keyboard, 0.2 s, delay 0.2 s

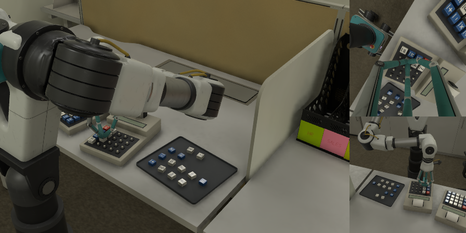R -227 766 1061, 0 100 0, 53 0 85, 0, tips 0 -6 199, 5 3 199, -5 3 199. Camera 821, 1 55 84, 100 -1 0

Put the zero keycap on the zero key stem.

> d34 r4 s13 e9 z28 thumb 0 -3 0 index 3 2 0 middle -3 2 0
